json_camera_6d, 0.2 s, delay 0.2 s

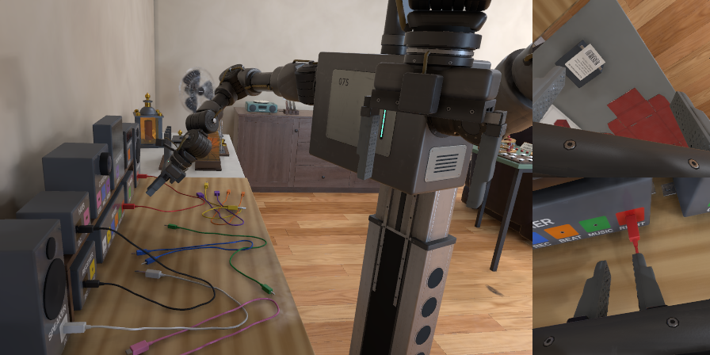R -367 40 1262, -71 70 9, -18 -30 94, 25. L 164 3 433, -6 95 30, 77 23 -60, 110. Base. Camera 534, 6 -95 -29
{"right": {"position": [-0.367, 0.040, 1.262], "rotation": [-0.679, -0.651, -0.340, -0.179, -0.302, 0.936], "gripper": 0.025}, "left": {"position": [0.164, 0.003, 0.433], "rotation": [0.641, -0.190, 0.744, 0.765, 0.234, -0.600], "gripper": 0.110}, "base": [0.000, 0.000, 0.000]}

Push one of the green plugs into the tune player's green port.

{"right": {"position": [-0.284, 0.082, 1.220], "rotation": [-0.678, -0.651, -0.342, -0.187, -0.297, 0.936], "gripper": 0.036}, "left": {"position": [0.163, 0.004, 0.432], "rotation": [0.641, -0.190, 0.744, 0.765, 0.235, -0.600], "gripper": 0.110}, "base": [0.000, 0.000, 0.000]}
